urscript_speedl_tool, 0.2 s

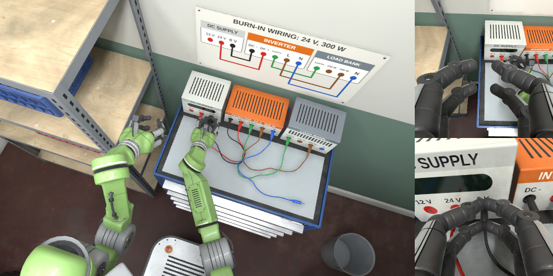R 20 1085 491, 26 43 87, 95 5 -31, 0, tips 18 -4 145, 18 5 145, -18 8 146, -18 -8 146. L -163 826 361, 24 64 73, 95 0 -31, 18, tips 18 17 146, 18 -17 146, -18 -17 146, -18 17 146. Base. Camera 1141, 1 93 36, 100 -1 0

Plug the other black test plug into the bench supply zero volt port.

speedl(in_tool([0.003, -0.001, 0.001, 0.01, 0.00, 0.01]), a=5) # right
rq_move(255) # right
set_thumb([0.000, 0.000, 0.000]) # right
set_index([0.000, 0.000, 0.000]) # right
set_middle([0.000, 0.000, 0.000]) # right
set_ring([0.000, 0.000, 0.000]) # right
speedl(in_tool([-0.001, 0.000, -0.002, 0.00, 0.00, 0.00]), a=5) # left
rq_move(219) # left
set_thumb([0.000, 0.000, 0.000]) # left
set_index([0.000, 0.000, 0.000]) # left
set_middle([0.000, 0.000, 0.000]) # left
set_ring([0.000, 0.000, 0.000]) # left
set_base([0.000, 0.000, 0.00])
